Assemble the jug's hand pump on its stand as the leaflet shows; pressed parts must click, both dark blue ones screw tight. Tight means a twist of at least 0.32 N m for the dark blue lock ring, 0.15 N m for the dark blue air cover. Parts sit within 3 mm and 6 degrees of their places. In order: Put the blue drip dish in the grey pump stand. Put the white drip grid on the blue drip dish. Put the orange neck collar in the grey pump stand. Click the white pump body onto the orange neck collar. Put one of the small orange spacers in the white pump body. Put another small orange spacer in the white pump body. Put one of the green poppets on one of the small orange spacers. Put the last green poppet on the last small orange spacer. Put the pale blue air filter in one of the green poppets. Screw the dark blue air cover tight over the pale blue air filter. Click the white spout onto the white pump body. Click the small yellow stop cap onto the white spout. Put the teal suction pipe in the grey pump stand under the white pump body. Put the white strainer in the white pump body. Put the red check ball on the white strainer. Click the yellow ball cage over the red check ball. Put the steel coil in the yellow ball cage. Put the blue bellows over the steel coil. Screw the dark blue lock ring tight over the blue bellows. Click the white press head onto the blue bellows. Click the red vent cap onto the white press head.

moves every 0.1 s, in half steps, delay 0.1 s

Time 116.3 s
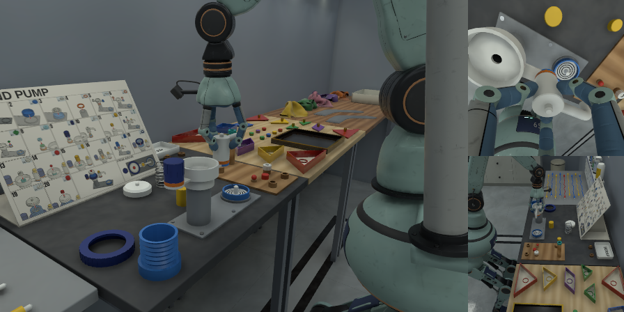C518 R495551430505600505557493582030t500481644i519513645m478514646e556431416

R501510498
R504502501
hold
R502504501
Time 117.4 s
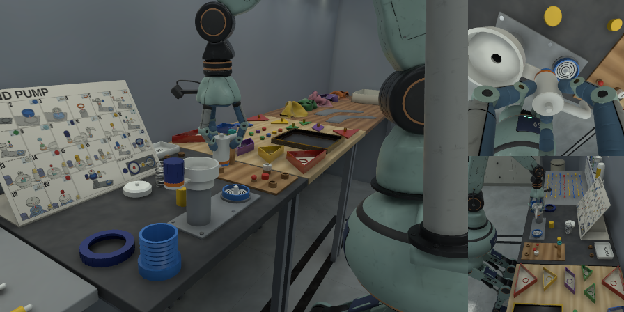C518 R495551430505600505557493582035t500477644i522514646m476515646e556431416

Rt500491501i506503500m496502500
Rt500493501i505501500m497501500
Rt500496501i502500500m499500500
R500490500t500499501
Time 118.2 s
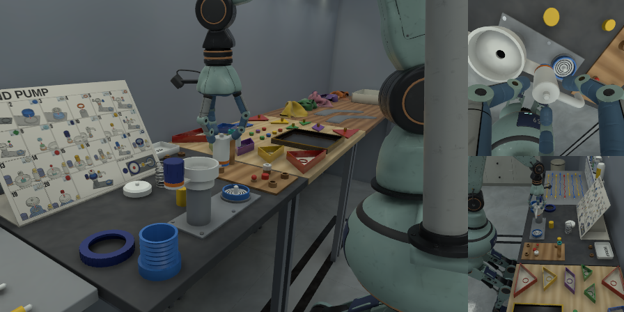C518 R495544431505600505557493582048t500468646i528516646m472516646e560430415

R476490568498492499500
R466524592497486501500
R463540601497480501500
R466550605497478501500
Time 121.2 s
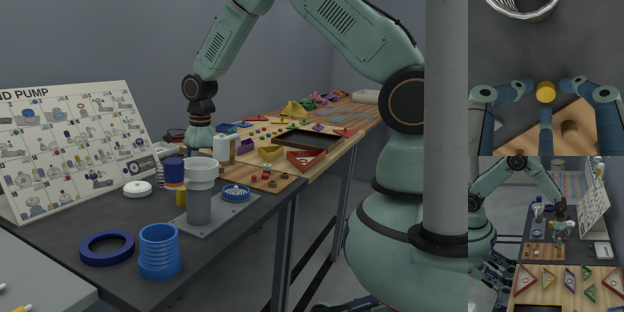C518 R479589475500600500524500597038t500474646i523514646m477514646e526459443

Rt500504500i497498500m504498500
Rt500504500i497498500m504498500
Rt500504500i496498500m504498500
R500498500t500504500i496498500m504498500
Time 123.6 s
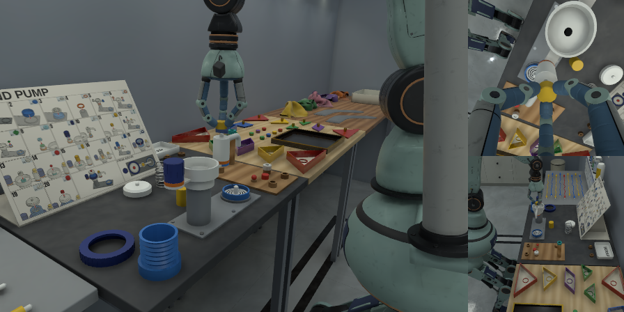C518 R495538430500600500416500554019t500483645i516509646m485509646e567428414

R502510501
R502518501
R502516501
R500514500
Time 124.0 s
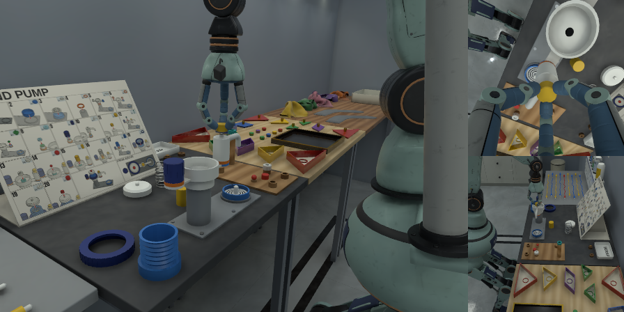C518 R496540430500600500416500554019t500483645i516509646m485509646e566428414

R500514500
R500512500
R500506500
Ri473486482
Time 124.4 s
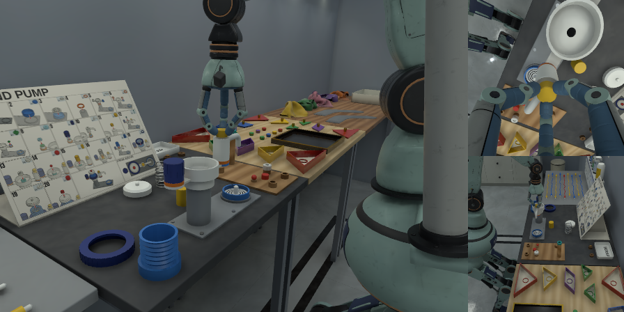C518 R496543430500600500416500554019t500483645i516509646m485509646e564429414

hold
hold
R500506500
R499510497
R497514497
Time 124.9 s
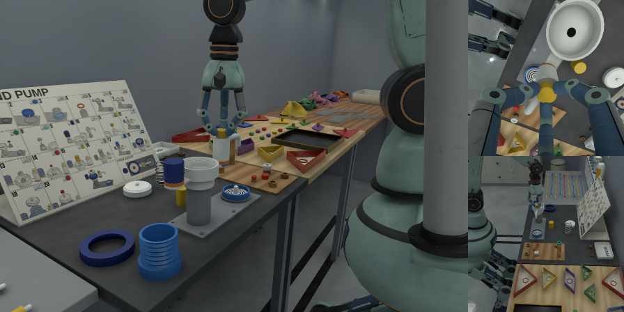C518 R496543430500600500416500554019t500483645i516509645m485509646e564429414

R497518495
hold
hold
R500508500
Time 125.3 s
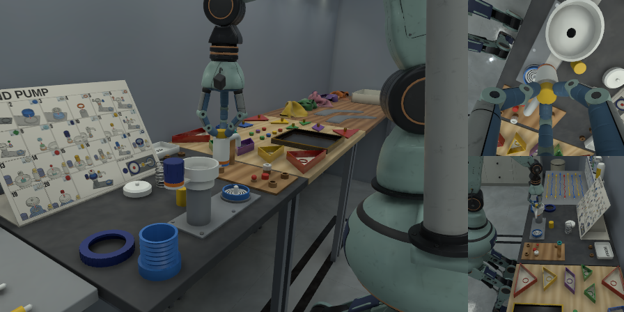C518 R496544430500600500416500554019t500484645i515510645m484509645e563429415

R502502501
hold
R500504500
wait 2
Rt500510495i486491492m515492492
Rt500501500i499500500m501500500
Rt500498500i502501500m498501500
Rt500496500i503502500m497502500
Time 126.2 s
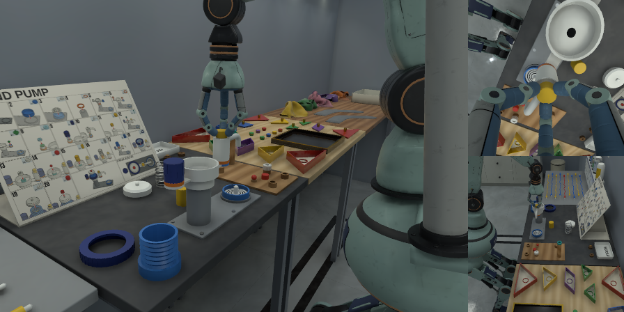C518 R496543430500600500416500554021t500483645i516510645m484509646e564429414

Rt500496500i503502500m497502500
Rt500497500
Rt500497500i502501500m498501500
Rt500497500i502500500m498501500
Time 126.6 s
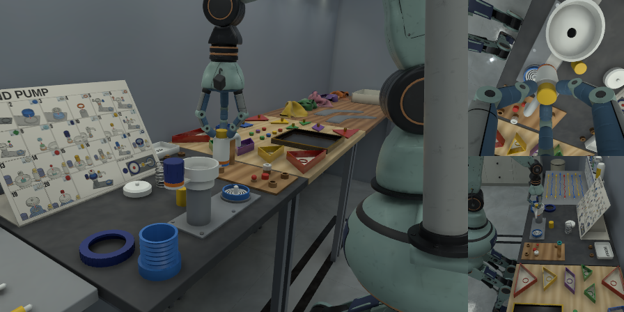C518 R496544430500600500416500554029t500478645i519513646m480511646e563429415

R500488500t500497501i502500501
R499470502i502500501m498501501
R501464521500498500500
R505472554500494500500t500499500
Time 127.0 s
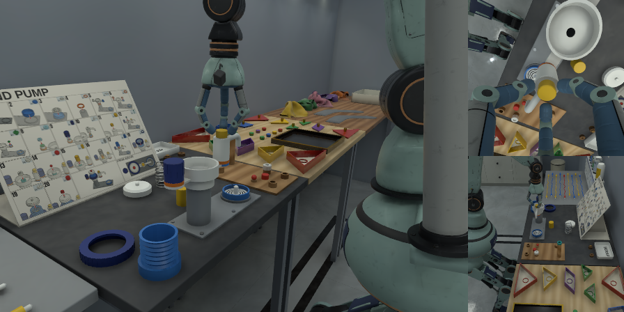C518 R496541430500600500416500554034t500475646i522513646m478512646e565428414

R505488586500488500500
R506506609500482500500
R507518618501476498500
R509522621503474499500
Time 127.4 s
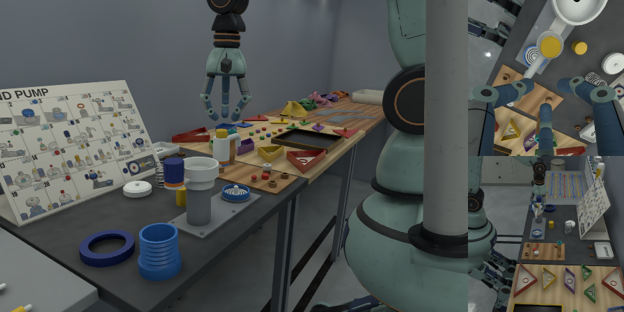C518 R497538448500600499411500546035t500474646i522513646m477513647e564429416

R509526621502476501500
R509526621502476501500
R509526621502474501500
R509528621503474499500
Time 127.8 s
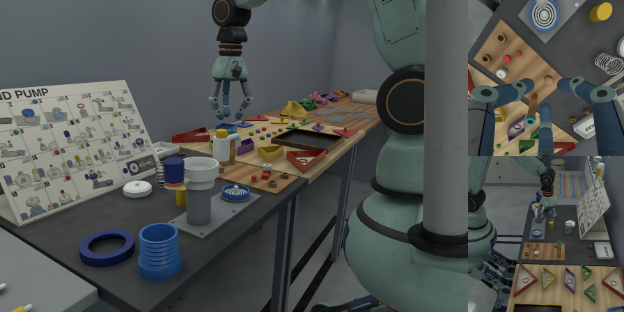C518 R499543475500600499404500529035t500474646i522513646m477513647e555434427

R509530619503476499500
R507534614502478501500
R504536590502484501500
R503534554502492501500
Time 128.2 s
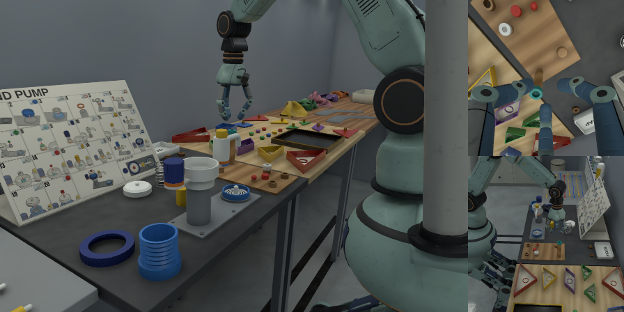C518 R501549501500600499401500511035t500474646i522513646m477513647e548443442

R502526526
R501512509
hold
hold
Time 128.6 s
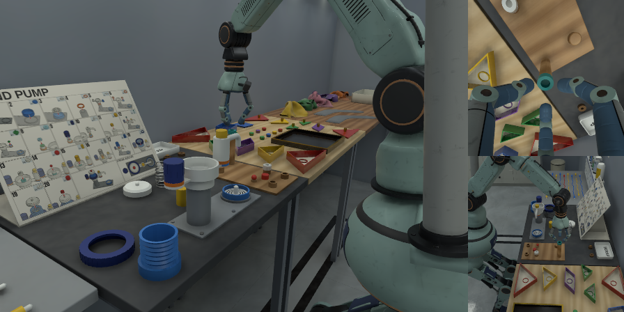C518 R501554508500600500400500507035t500474646i522513646m477513647e546447448

hold
R500514500
R501528498
R501532498
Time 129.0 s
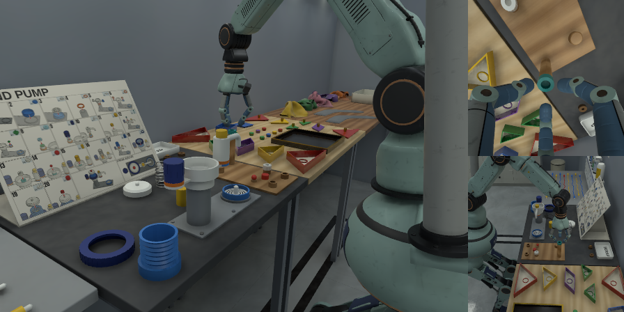C518 R501557508500600500400500507035t500474646i522513646m477513647e546448448

R500528500
R500518500
hold
hold
